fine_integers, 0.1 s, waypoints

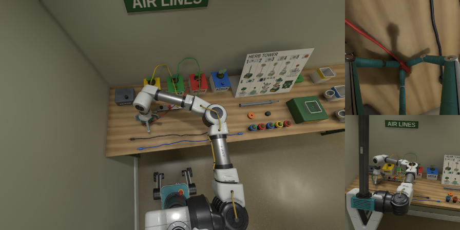R 592 132 -19, -10 9 -99, -60 79 13, 17, tips 0 -14 166, 15 8 168, -12 7 168. Base. Camera 315 -10 848, 35 -4 -93, -12 -99 0
59167,13241,-1934,9911,-29080,-1855,1741,0,-1426,16646,1468,845,16764,-1233,686,16783,0,0,0

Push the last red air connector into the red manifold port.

59076,13327,-2049,9922,-29046,-1878,21,0,-1138,16507,922,527,16442,-709,423,16450,2,27,0
